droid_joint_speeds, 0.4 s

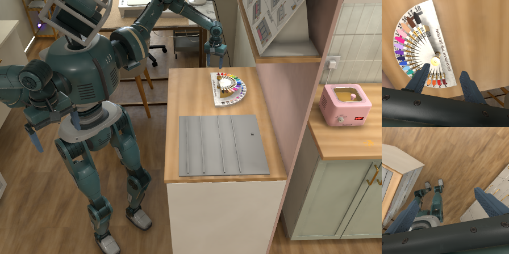R joints -15 132 41 98 -46 100 -147, 375 -300 506, 0 0 -100, 0 -100 0, 110. L joints 47 120 -89 86 117 -57 -116, 128 693 171, 0 0 -100, -96 -27 0, 60. Torso joints 488. Base. Camera 1137 -554 1191, -51 53 -68, 73 68 -1

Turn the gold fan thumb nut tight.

[0.00, 0.01, 0.00, 0.00, 0.00, 0.00, 0.00, 0.00, 0.03, 0.55, -0.11, 0.64, -0.05, 0.12, 0.05, 0.46, 0.000, 0.000, 0.000, 0.000]
